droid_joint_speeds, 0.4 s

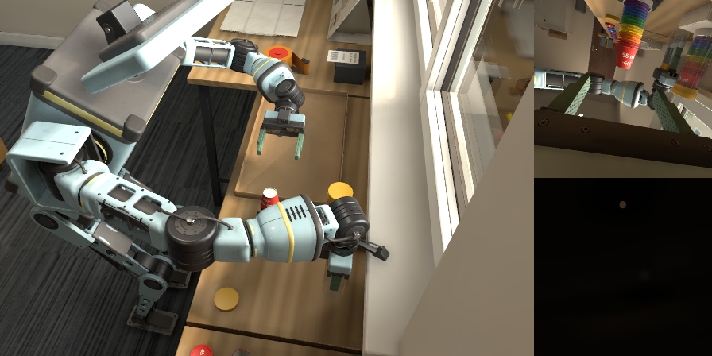R joints 122 26 -94 53 93 -87 26, 674 -263 69, 0 0 -100, 0 -100 0, 55. L joints 88 44 -63 107 130 -39 118, 491 25 163, 0 -98 -17, 100 0 0, 90. Torso joints 341. Base. Camera 614 -846 1002, -12 67 -73, 98 17 0

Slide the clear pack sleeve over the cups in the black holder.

[0.06, 0.05, 0.03, 0.17, 0.01, -0.07, 0.11, 0.53, 0.00, 0.00, 0.00, 0.00, 0.00, 0.00, 0.00, 0.18, 0.000, 0.000, 0.000, 0.000]
